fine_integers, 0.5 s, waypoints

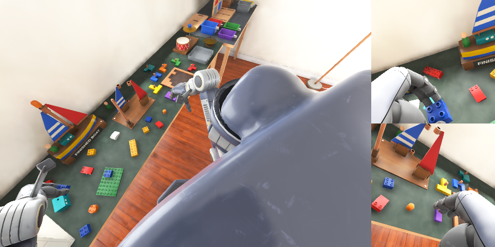R 379 -339 203, 0 0 -100, 100 0 0, 96, tips 15 -12 123, 21 106 124, 4 106 125, -13 107 122, -28 104 102. L 412 220 220, 12 -13 -98, -82 -57 -3, 25, tips 15 -26 124, 24 -67 125, 5 -66 125, -10 -42 56, -22 -42 51. Base. Camera 78 -49 725, 34 -37 -87, -73 -68 0
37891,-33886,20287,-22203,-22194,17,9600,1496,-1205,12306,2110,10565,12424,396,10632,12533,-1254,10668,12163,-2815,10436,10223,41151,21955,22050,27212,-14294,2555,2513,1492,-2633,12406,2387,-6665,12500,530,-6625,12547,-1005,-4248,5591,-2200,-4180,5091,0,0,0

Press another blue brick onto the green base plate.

37894,-33882,20298,-22197,-22197,13,9600,1492,-1200,12307,2112,10562,12425,393,10631,12533,-1256,10666,12164,-2816,10434,10224,40282,18645,11502,27943,-13105,2632,1056,1848,-6337,10809,2152,-4806,11816,501,-4711,11650,-1054,-4199,5642,-2134,-4108,5084,1,14,-1
